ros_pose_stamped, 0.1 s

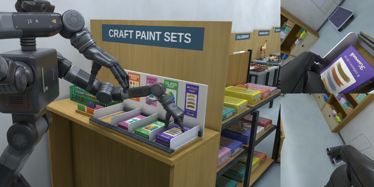R 384 -328 404, 0 0 -100, 100 0 0, 96, tips 15 -12 123, 21 106 124, 4 106 125, -13 107 122, -28 104 102. L 662 133 78, 11 13 -99, -76 65 0, 66, tips 15 9 124, 15 -100 125, 6 -44 65, -10 -42 58, -22 -41 53. Base. Camera 513 -1160 613, -3 96 -26, 100 3 2
right_pose: {position: {x: 0.3839, y: -0.3278, z: 0.4038}, orientation: {x: -0.707, y: -0.707, z: -0.001, w: 0.001}}
right_gripper: {position: 0.0960}
right_thumb: {thumb_x: 0.0150, thumb_y: -0.0120, thumb_z: 0.1231}
right_index: {index_x: 0.0211, index_y: 0.1056, index_z: 0.1242}
right_middle: {middle_x: 0.0040, middle_y: 0.1063, middle_z: 0.1253}
right_ring: {ring_x: -0.0125, ring_y: 0.1067, ring_z: 0.1216}
right_little: {little_x: -0.0281, little_y: 0.1044, little_z: 0.1022}
left_pose: {position: {x: 0.6620, y: 0.1329, z: 0.0783}, orientation: {x: -0.416, y: 0.905, z: 0.034, w: 0.077}}
left_gripper: {position: 0.0657}
left_thumb: {thumb_x: 0.0150, thumb_y: 0.0086, thumb_z: 0.1239}
left_index: {index_x: 0.0154, index_y: -0.1001, index_z: 0.1254}
left_middle: {middle_x: 0.0062, middle_y: -0.0442, middle_z: 0.0652}
left_ring: {ring_x: -0.0103, ring_y: -0.0418, ring_z: 0.0579}
left_little: {little_x: -0.0222, little_y: -0.0408, little_z: 0.0530}
base: {forward: 0.0000, left: 0.0000, turn_left: 0.000}

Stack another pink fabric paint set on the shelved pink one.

right_pose: {position: {x: 0.3841, y: -0.3280, z: 0.4037}, orientation: {x: -0.707, y: -0.707, z: -0.001, w: 0.001}}
left_pose: {position: {x: 0.6619, y: 0.1328, z: 0.1091}, orientation: {x: -0.416, y: 0.906, z: 0.034, w: 0.077}}
left_gripper: {position: 0.0681}
left_thumb: {thumb_x: 0.0149, thumb_y: 0.0091, thumb_z: 0.1246}
left_index: {index_x: 0.0154, index_y: -0.1028, index_z: 0.1246}
left_middle: {middle_x: 0.0062, middle_y: -0.0443, middle_z: 0.0705}
left_ring: {ring_x: -0.0105, ring_y: -0.0414, ring_z: 0.0595}
left_little: {little_x: -0.0213, little_y: -0.0384, little_z: 0.0559}
